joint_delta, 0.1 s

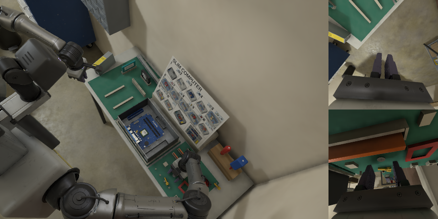R joints 74 54 -120 85 104 -67 -143, 393 -388 33, -46 10 -88, -21 -98 0, 46. L joints 119 52 -125 131 -84 70 6, 390 231 324, 0 0 -100, -91 -41 0, 12. Torso joints 467. Base. Camera 136 -412 1254, 38 23 -90, 65 -76 8

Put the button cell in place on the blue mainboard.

R486492501489497508493496 B500500500
